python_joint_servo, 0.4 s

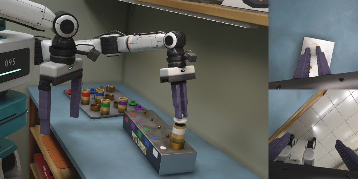R joints 149 19 -135 98 -35 74 -133, 424 -121 261, 0 0 -100, 0 -100 0, 128. L joints 100 32 -85 53 93 -86 -8, 664 266 211, 26 -14 -96, -49 -87 0, 16. Torso joints 374. Base. Camera 911 -870 637, -34 89 -29, 92 38 9
right.servo_j([2.601, 0.327, -2.360, 1.702, -0.619, 1.289, -2.321])
right.gripper.move(0.128)
left.servo_j([1.745, 0.565, -1.480, 0.928, 1.620, -1.508, -0.134])
left.gripper.move(0.016)
torso.move(0.374)
base.move(0.000, 0.000, 0.000)

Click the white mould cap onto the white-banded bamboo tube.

left.servo_j([1.718, 0.575, -1.479, 0.949, 1.610, -1.484, -0.126])
left.gripper.move(0.000)
